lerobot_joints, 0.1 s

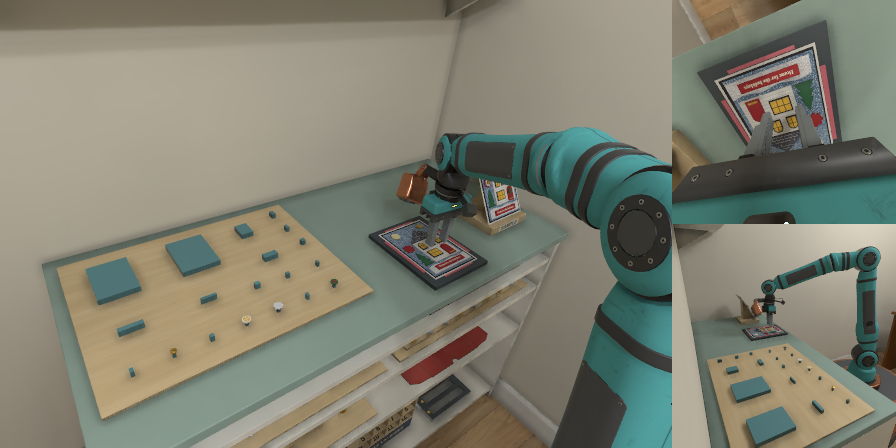R joints 53 5 107 0 68 -25, 437 -501 843, 0 0 -100, 47 88 0, 32. Camera 247 365 1417, 40 -73 -55, -85 -52 8
{"j1.pos": 53.1, "j2.pos": 4.9, "j3.pos": 106.6, "j4.pos": 0.0, "j5.pos": 68.2, "j6.pos": -24.9, "grip.pos": 29}

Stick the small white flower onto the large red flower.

{"j1.pos": 47.2, "j2.pos": 2.4, "j3.pos": 109.4, "j4.pos": 0.0, "j5.pos": 68.0, "j6.pos": -12.4, "grip.pos": 29}
